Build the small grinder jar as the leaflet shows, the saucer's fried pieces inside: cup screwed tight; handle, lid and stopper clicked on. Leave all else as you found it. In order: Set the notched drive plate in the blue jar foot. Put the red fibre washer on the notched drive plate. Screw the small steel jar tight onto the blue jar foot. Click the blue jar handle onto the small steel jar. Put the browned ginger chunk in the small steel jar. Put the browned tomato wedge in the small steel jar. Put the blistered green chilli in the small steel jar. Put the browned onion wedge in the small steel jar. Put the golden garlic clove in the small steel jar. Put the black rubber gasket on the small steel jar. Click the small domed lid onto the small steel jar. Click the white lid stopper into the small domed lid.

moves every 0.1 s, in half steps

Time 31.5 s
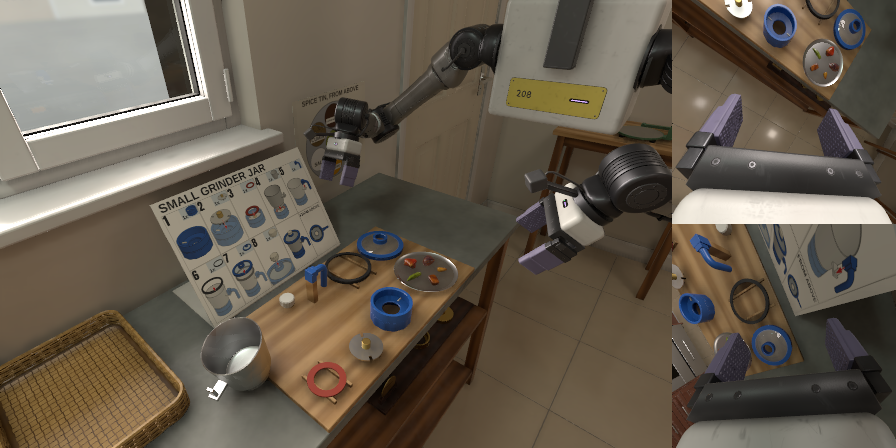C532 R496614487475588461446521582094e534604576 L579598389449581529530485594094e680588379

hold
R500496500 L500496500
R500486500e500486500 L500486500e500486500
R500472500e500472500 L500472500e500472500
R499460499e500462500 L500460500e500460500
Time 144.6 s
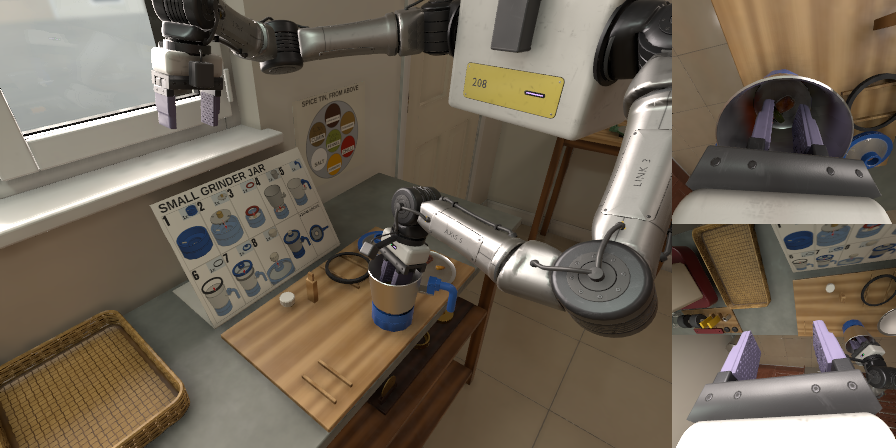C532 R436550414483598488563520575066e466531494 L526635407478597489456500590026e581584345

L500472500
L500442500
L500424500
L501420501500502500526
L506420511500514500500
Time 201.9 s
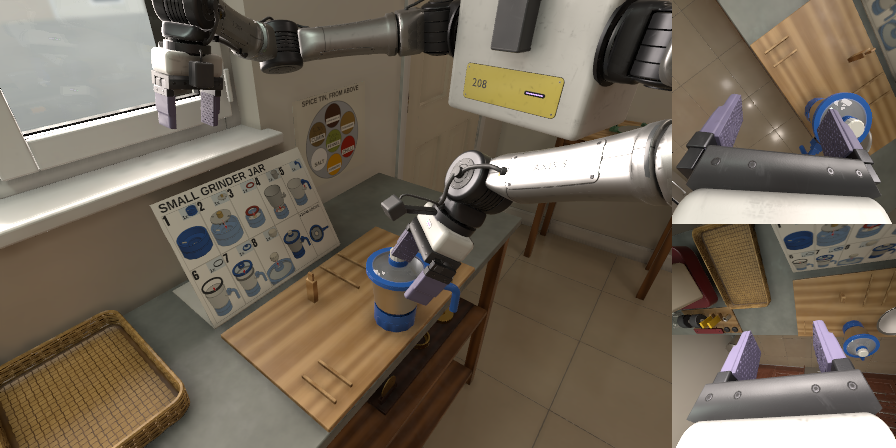C532 R436550414483598488563520575066e466531494 L525600372450587496493500600094e590521316

done
